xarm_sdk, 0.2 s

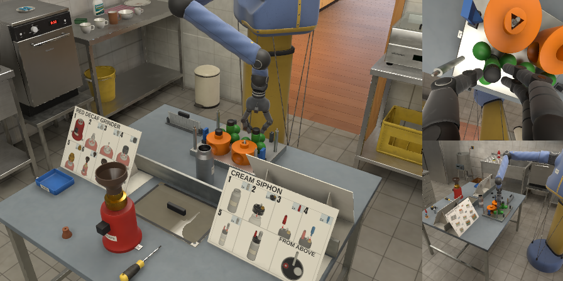R 696 -322 146, 0 -2 -100, -43 -90 1, 39, tips 0 -31 176, 15 30 178, -15 30 178. Base. Camera 2363 -852 1192, -83 15 -54, 19 98 -1
arm.set_servo_cartesian([696.4, -322.4, 145.5, 179.2, -0.3, -25.7])
arm.set_gripper_position(216)
arm.move_thumb(0.0, -31.3, 176.4)
arm.move_index(15.2, 29.9, 177.8)
arm.move_middle(-15.2, 29.7, 178.3)
base.move(0.0, 0.0, 0.0)

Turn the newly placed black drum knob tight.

arm.set_servo_cartesian([696.9, -322.2, 145.9, 179.2, -0.2, -1.2])
arm.set_gripper_position(214)
arm.move_thumb(0.0, -31.4, 176.4)
arm.move_index(15.2, 30.0, 177.8)
arm.move_middle(-15.2, 29.6, 178.4)
base.move(-0.1, 0.0, 0.0)
